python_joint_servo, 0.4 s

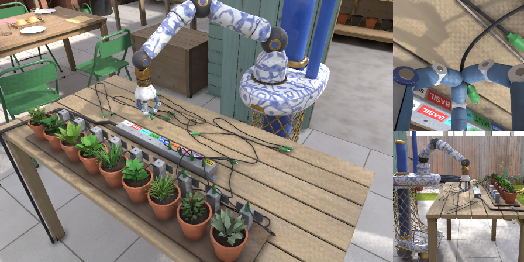R joints 61 61 38 78 -41 55 -113, 494 -352 44, 0 0 -100, -16 99 0, 2, tips 0 -4 132, 11 7 132, -8 6 132. Torso joints 561. Base. Camera 1229 480 736, -64 -49 -58, -60 80 -1
arm.servo_j([1.070, 1.065, 0.658, 1.361, -0.710, 0.953, -1.981])
arm.gripper.move(0.002)
arm.move_thumb(0.000, -0.004, 0.132)
arm.move_index(0.011, 0.007, 0.132)
arm.move_middle(-0.008, 0.006, 0.132)
torso.move(0.561)
base.move(0.000, 0.000, 0.000)

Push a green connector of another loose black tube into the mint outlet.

arm.servo_j([1.089, 1.006, 0.691, 1.373, -0.684, 0.995, -2.017])
arm.gripper.move(0.000)
arm.move_thumb(0.000, -0.001, 0.130)
arm.move_index(0.008, 0.005, 0.130)
arm.move_middle(-0.005, 0.003, 0.130)
